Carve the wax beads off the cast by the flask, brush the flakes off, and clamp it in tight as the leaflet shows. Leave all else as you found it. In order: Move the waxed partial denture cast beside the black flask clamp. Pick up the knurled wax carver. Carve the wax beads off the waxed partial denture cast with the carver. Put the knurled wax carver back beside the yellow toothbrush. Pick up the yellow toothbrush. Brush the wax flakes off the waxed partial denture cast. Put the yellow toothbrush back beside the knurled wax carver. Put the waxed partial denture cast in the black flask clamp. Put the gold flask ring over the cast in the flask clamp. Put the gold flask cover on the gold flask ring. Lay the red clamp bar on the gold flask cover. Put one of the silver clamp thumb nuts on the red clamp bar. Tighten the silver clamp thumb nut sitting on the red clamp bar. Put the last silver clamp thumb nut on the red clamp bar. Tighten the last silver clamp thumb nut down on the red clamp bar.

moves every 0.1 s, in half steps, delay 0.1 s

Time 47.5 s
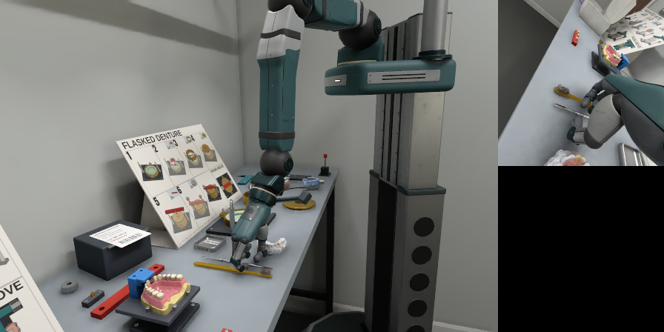C512 R497589408498600501432500426011t517528606i518564606m506544574e525449442

Ri499501502
R502506502i499502502
Rt501505500i500497502
hold
Rt500504500i500496501
Rt500502500i500496501
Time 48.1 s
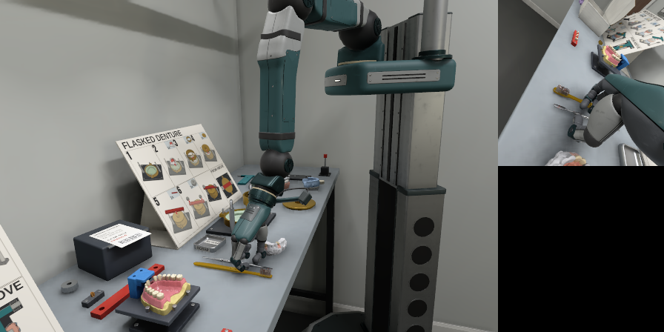C512 R497589408498600501432499426005t518533606i518561607m506544574e525449442

Rt500502500i501496501
Rt500502500i500496501
Rt500503500i500496501
Rt500503500i501495500
Rt500503500i501495500
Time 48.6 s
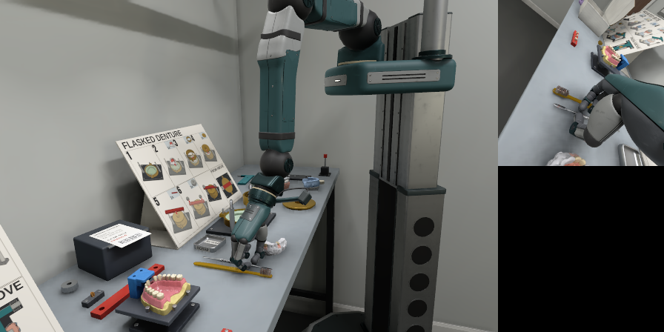C512 R496588407498600501432499426000t518536607i518557608m506544574e525449442

Rt500503500i501495500
Rt500499499i500499499
Rt500501498i500498498m500500498
Rm500500497
Rt500503498i500496499m500500497
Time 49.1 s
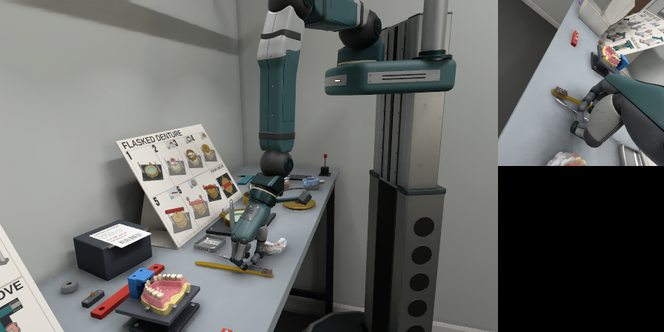C512 R497588407498600501432499426000t518537606i519554607m506544572e525449442

Rm500500497
Rm500500497
Rm500500497
Rm500500497
Rm500500497
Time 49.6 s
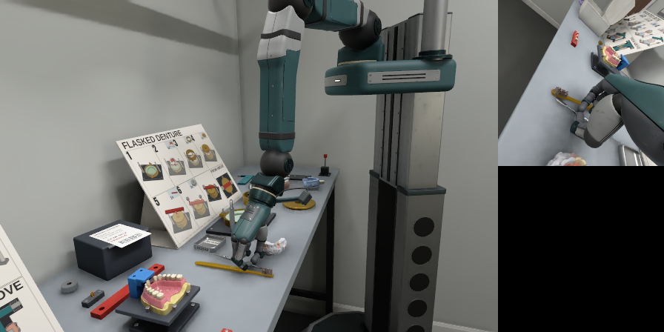C512 R497588407498600501432499426000t518537606i519554608m506544568e525449442

Rt501505498i501495498m500500497
Rt501508496i502492496
Rt501511494i502489494
Rm500501499
Rt502512494m500501498
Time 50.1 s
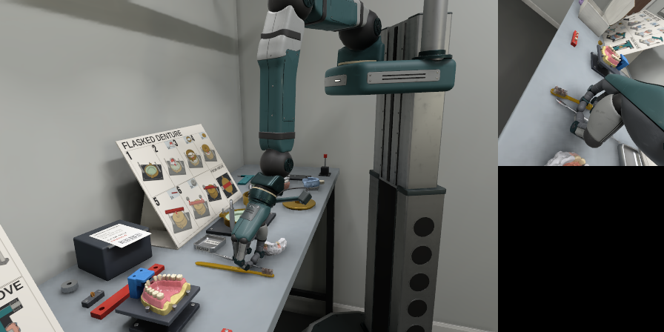C512 R497588408498600501432499426000t517537606i520553607m506545565e525449442

Rt502512493
Rt501508496i500494497
Rt501505498i500496499m500499501
Rt500502500i498499501m500499502
Rm500499504
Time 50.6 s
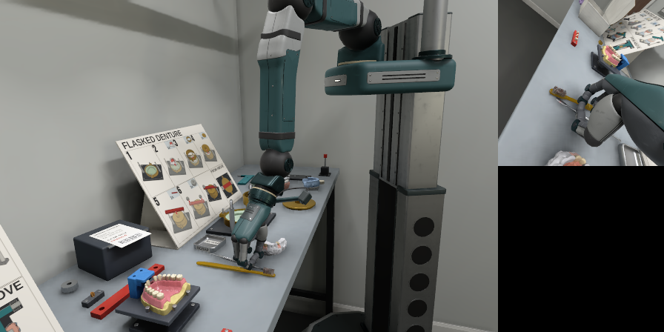C512 R497588408498600501432499426000t517540605i520550606m506544564e525449442

Ri499499500m500499504
hold
R500504504m500500502
R500480502
R502454502502496502500t501503499m500500501
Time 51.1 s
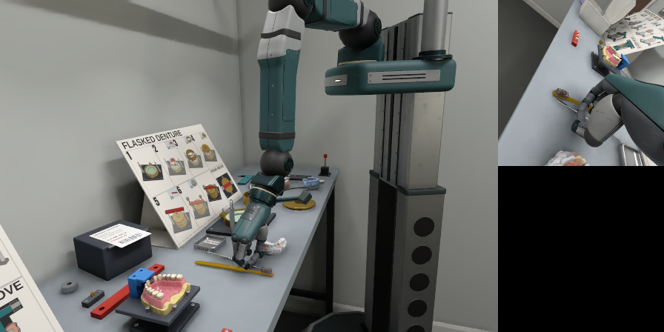C512 R497587408498600502432500426000t517539606i519551607m507543568e525448442

R506438504507480514500t501504499i501497499
R512440509513464525500t501504498i501496498
R512462509512464527500t501505498m500501499
R506486504507480514500t501506497i500495497
Rm500500498
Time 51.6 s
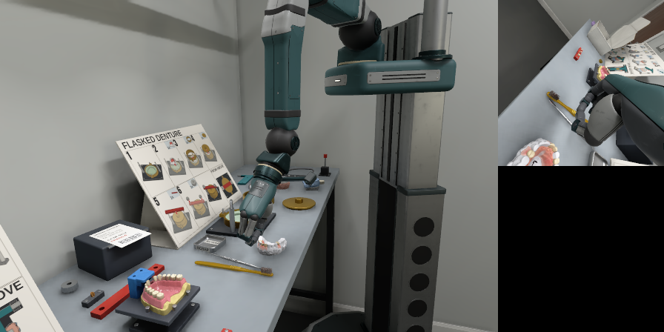C512 R498575410481598507451497413000t517540606i519550607m507544568e527437442

Rt501504498i501497498m500500497
R500500500500500500500t501501499i501499499m500500498
Rt501499499i500502500m500500501
Rt500496500i499507501m500500506
Rt500494500i498509501
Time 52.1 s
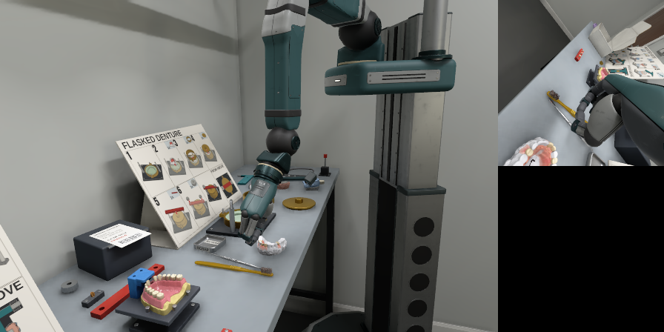C512 R498575409481598507451497413000t518538605i519553607m507544568e527437442

Rt500495501m499500506
hold
Rm500500502
Rt500500501m500500501
Rt500501500
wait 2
R486508497496508496500t500494500i499506500
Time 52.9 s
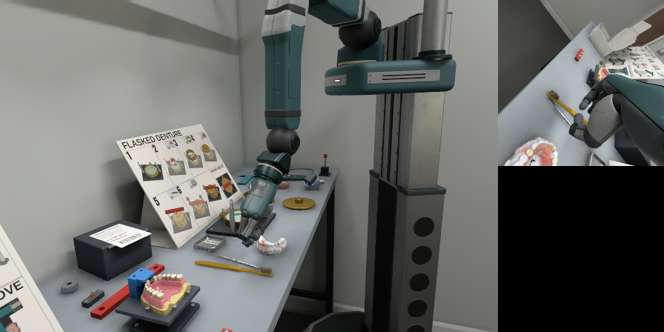C512 R498575409481598507451497413003t518534606i518560608m506544574e527437442

R470516494495518490500
R462518492495522488500
R462518494493522488500
R462520494493522488500
R464520494495522488500
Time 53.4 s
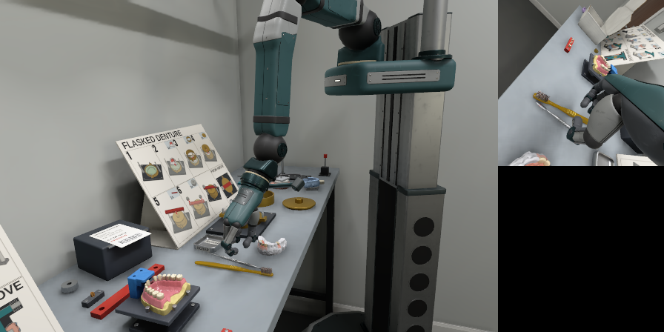C512 R490580407493600504436498424012t518528606i517566608m506544574e524442444

R472522494495518490500
R480522497496512494500
R490522499
R498520500
R500520500
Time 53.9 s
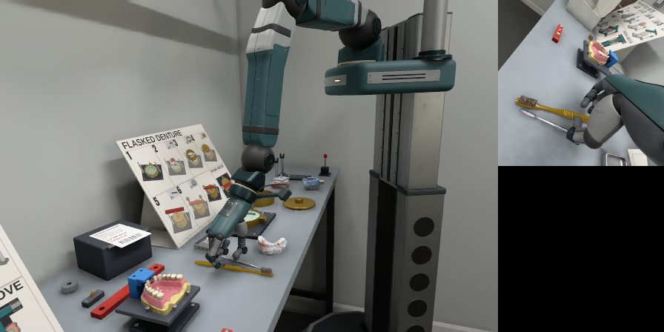C512 R485586406499600502429500430012t518528606i517566608m506544574e522449445

R500520500
R498512496
R495504488
R495504486
R495502486500498500500
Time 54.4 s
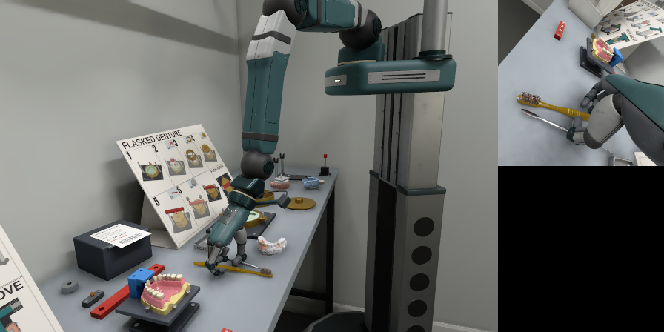C512 R484589404499600502429500430012t518528606i517566608m506544574e522452444

R495500486
R497498486
R498486492
R502472502
R515468511
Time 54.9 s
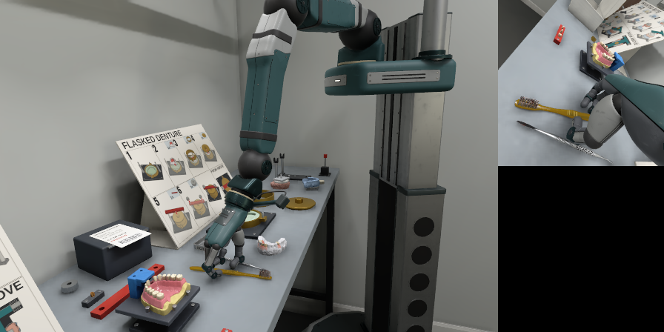C512 R484586402499600502430500429012t518528606i517566608m506544574e523450444

R529472518500498500500
R541480520500496500500
R545484521500496500500
R541488518500496500500
R531492516
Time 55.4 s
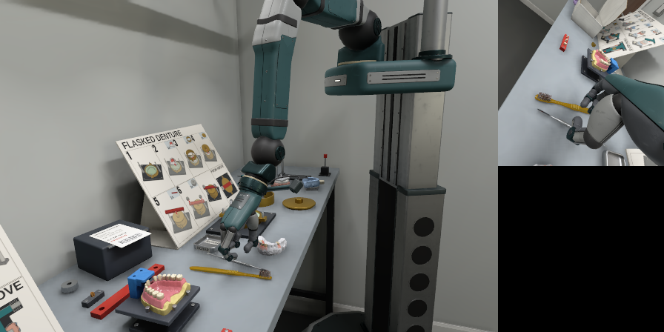C512 R494581407498600502431500427012t518528606i517566608m506544574e525442443

R518496509
hold
R502500500
hold
R500502500t500502500
R500516498t500505498i501496498m500500499
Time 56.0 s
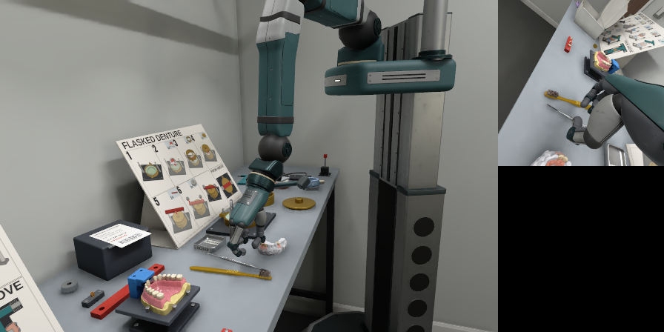C512 R496580408498600502432500427012t518528606i517566608m506544574e525441443

R498530498t500503500i500497500m501500500
R498534498t500506498i501494498m500500499
R500530498t500500501i500500501m500500501
R500524500t501503498i501496498m500500499
R500520500t500497501i500502501m500500501
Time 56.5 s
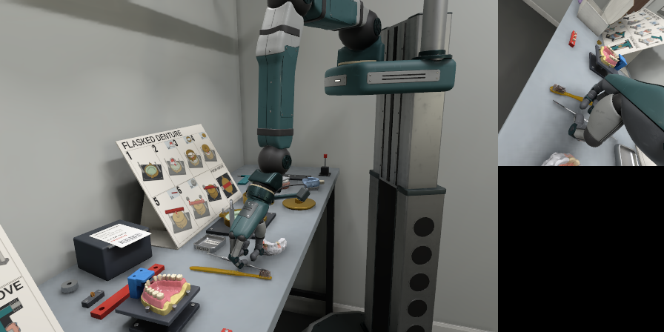C512 R496588408499600502432500427004t518534605i518562607m506543574e525449442

R500512500
hold
Ri499502501
hold
Rt500505500i500497501
Ri500496501
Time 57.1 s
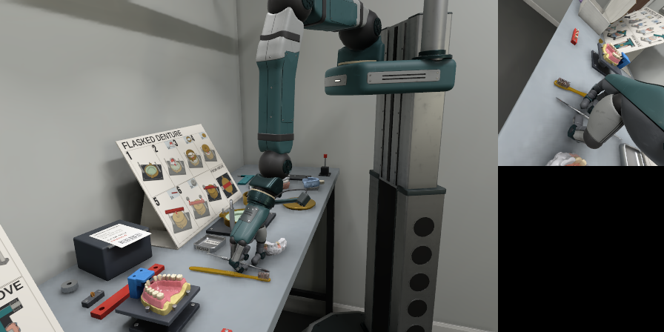C512 R496589408498600501432500427006t518532606i518562607m506543574e525450442

hold
Rt500502500i501495500
Ri501495500
Rt500501500i501495500
Rt500496500i500496500
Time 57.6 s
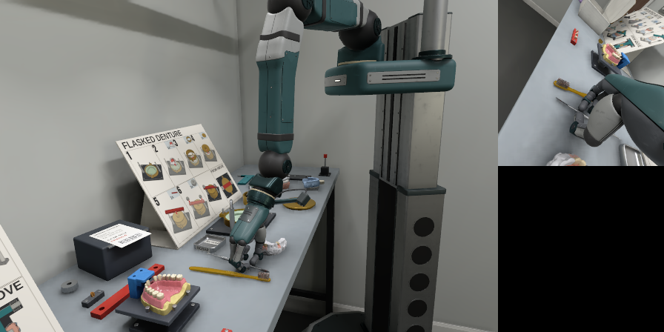C512 R496589407498600501432500427000t518536606i519555607m506543574e525450442

Rt500498500i499500500
Rt500502499i500499499m500500499
Rt500504499i500498499m500500497
hold
Rt500503499m500500497
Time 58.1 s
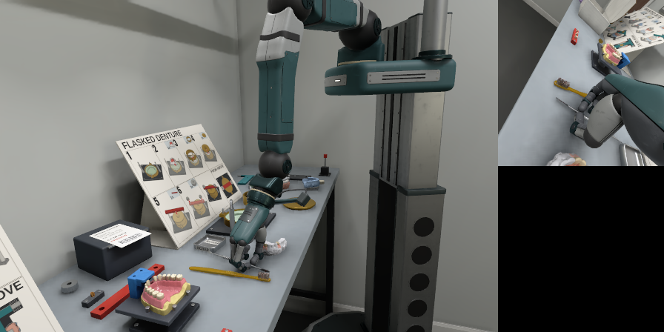C512 R496589408498600501432500427000t518536606i519554607m506544572e525450442

Rm500500497
Rm500500497
Ri500497499m500500497
Rm500500497
hold
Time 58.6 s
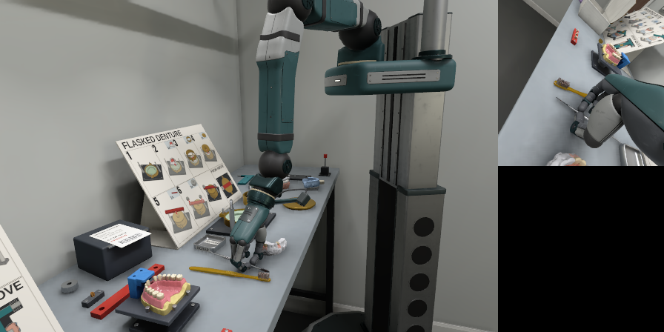C512 R496589408498600501432500427000t518537606i519554607m507544567e525450442

Rt501504499i501496498m500501498
Rt501507497i502492496
Rt501510495i502490494m500501498
Rm500500498
Rt501511495i501489493m500500498
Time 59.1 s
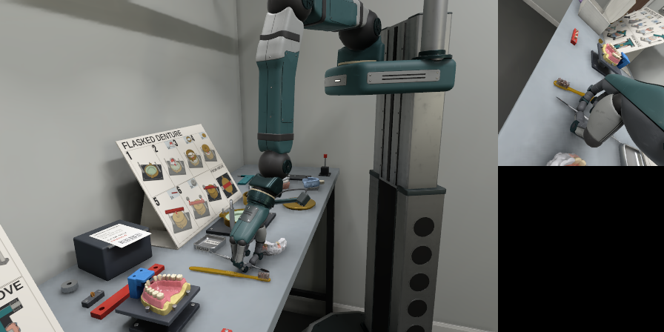C512 R496589407498600501432500427000t518537606i520553607m507545564e525450442

hold
hold
Rm500500499
hold
R498488502
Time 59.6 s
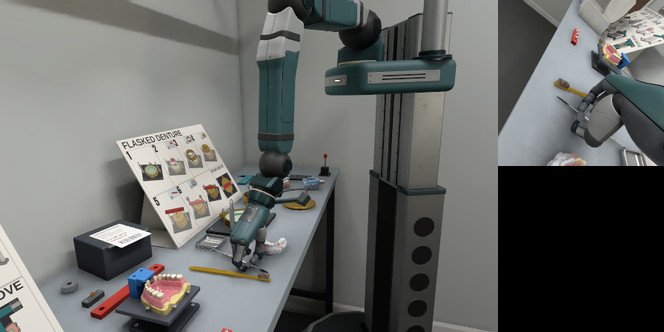C512 R496589407498600501432500427000t517538606i519553608m507545563e525450442

R498462502502498500500
R502442504504488508500
R510438507509470521500
R516452509514456531500
R517472511518450535500
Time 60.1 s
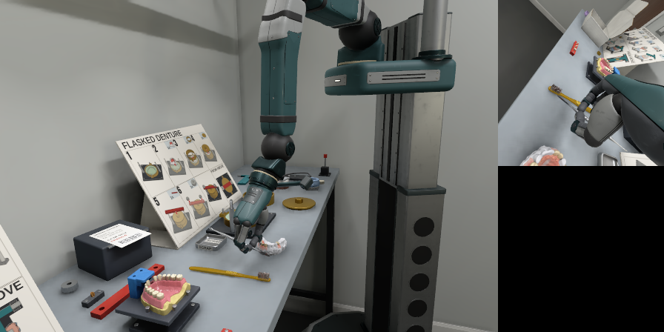C512 R497577409484599506447497415000t518538606i519553608m507545563e527438442

R517484513520448537500
R517486513520448539500
R517488513520450541500
R519490515520452541500
R519490517522452543500
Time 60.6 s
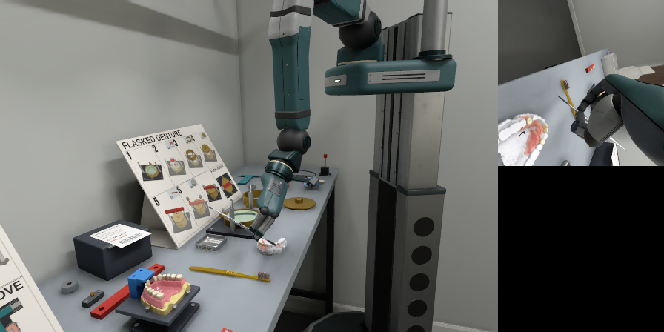C512 R500572413446584507492503400000t518538606i519553608m507545563e529437440

R517490517521454545500
R515490517521456545500
R515490517521456545500
R515490517523458547500
R513492517521460547500
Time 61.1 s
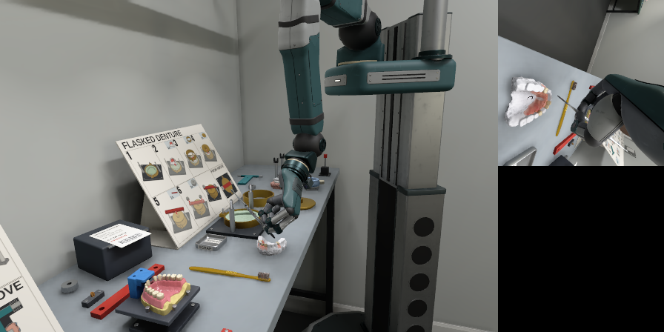C512 R504568416416554492527528408000t518538606i519553608m507545563e531441437

R511494515518468541500
R507494512514478529500
R504496508509488517500
hold
hold
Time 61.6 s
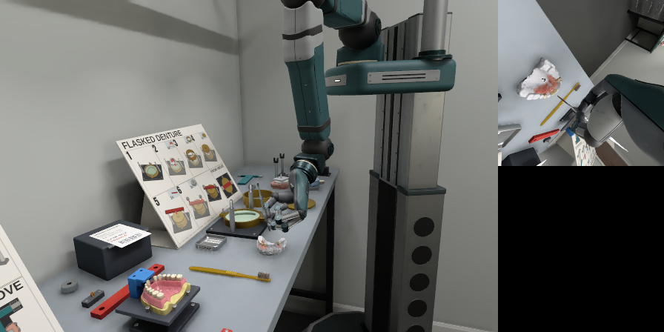C512 R505566418408535481534544417000t518538606i519553608m507545563e531445436

R498500500500500500500
Rt502509496i503489492
hold
R500502502494502500500t501507497i502490493
R498508506486506501500t501506497i502492494
R496516508478510501500t501505498
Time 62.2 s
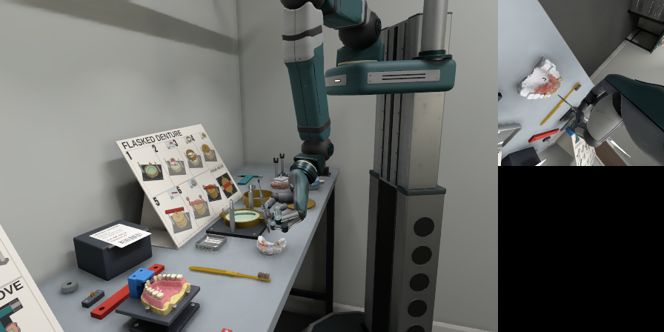C512 R505567418408534481533542416000t518538606i520553608m507545563e531448437

R493520510472512500500t500504498i501493495
R495518510474512500500
R498512508480508501500t500504499
R500506506488504501500t500504499
Ri499494496
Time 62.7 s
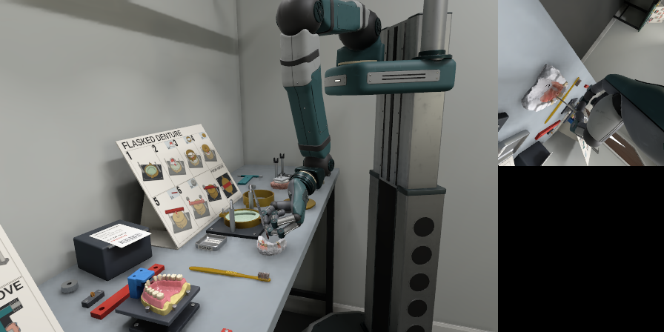C512 R504571421406530483525524406000t518538606i521552608m507545563e529459438

R500500500t500503499
hold
hold
R504498498494502496500
R508494494486504493500
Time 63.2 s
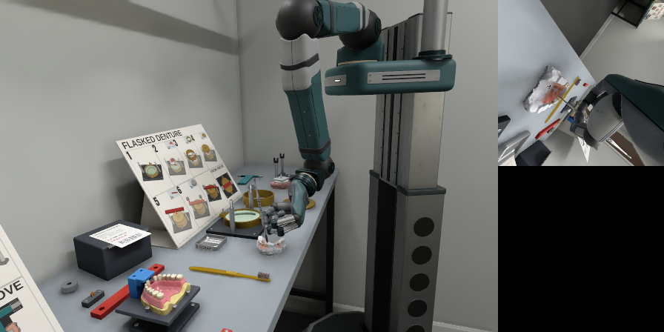C512 R504571421406530483525522406000t518537606i519553608m507545563e529460438

R508494494486504493500
R506496496490502493500
R504500498
R502502498
R500504498
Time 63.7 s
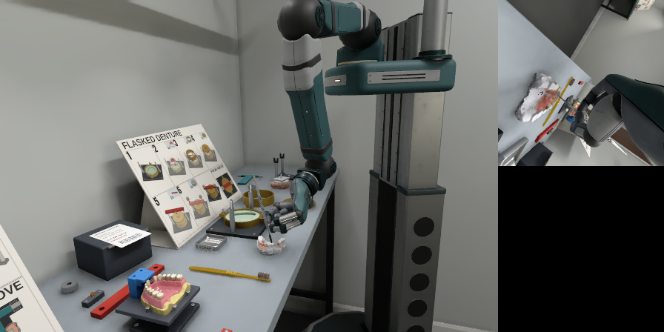C512 R506570420407533482523513404000t518537606i519553608m507545563e530460437

R500506500
R500506500
R500504500
R500504500
R500504502
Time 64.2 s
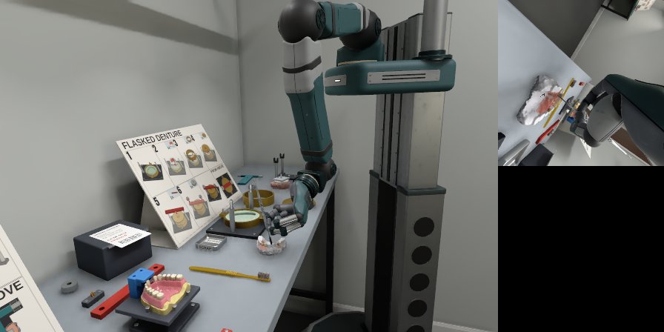C512 R505572419407533482523513404000t518537606i519553608m507545563e530461437

R500500504
R498496508500502500500
R496496508504500502500
R496496508510498507500
R495496510512496507500
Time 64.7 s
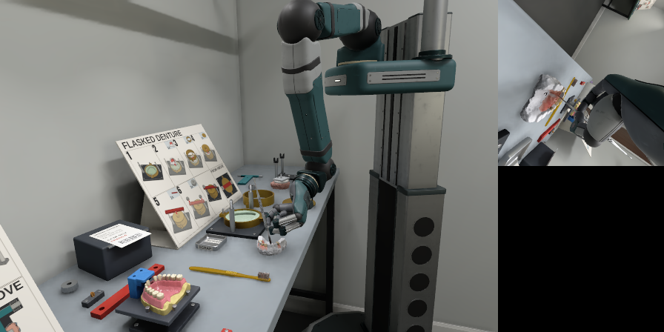C512 R505571421407532483523515404000t518537606i519553608m507545563e530461438

R497496510512496507500
hold
hold
hold
R500498498496502498500
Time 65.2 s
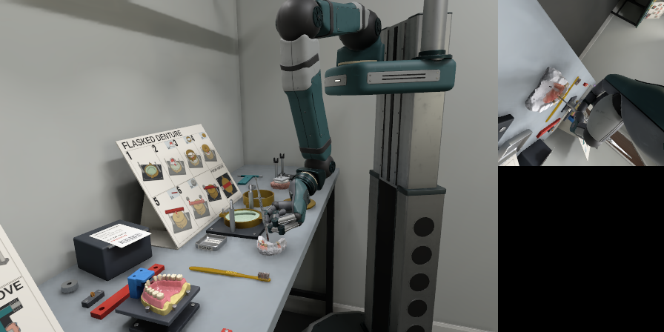C512 R505571422406530483524522406000t518537606i519553608m507545563e529460438

R502496494492504494500
R505496490488504491500
R505496490486504491500
R502498492488504493500
R502498494492502496500
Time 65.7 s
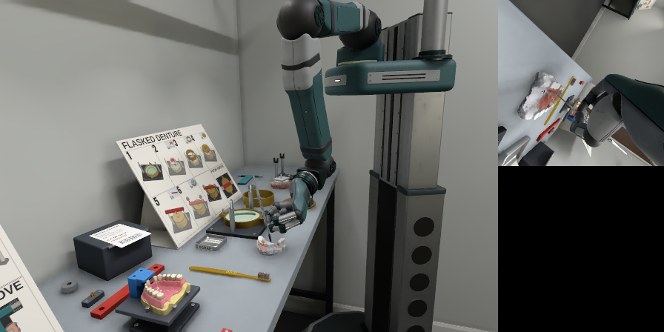C512 R505570420408535483522511403000t518537606i519553608m507545563e530460437

R502500496
R502504496
hold
R500504500
R500504500
